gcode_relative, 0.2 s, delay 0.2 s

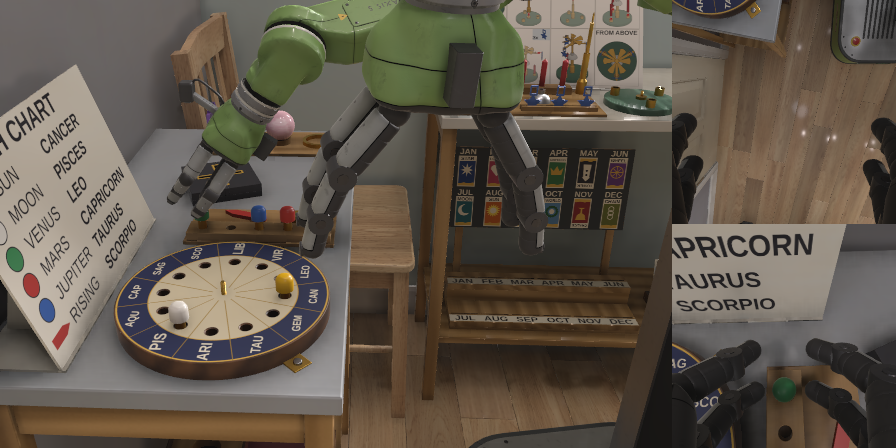R 647 -148 69, 58 -11 -81, -18 -98 0, 33, tips 18 -24 147, 18 25 147, -18 25 146, -18 -24 147. L 453 312 254, 5 -6 -100, -100 2 -6, 126, tips 18 74 147, 18 -74 147, -18 -74 147, -18 74 147. Camera 563 709 474, -12 -87 -47, -99 13 0

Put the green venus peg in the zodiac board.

T1 G91 G1 X-0.2 Y-0.4 Z-1.6 A0.0 B0.0 C0.0 S33.5
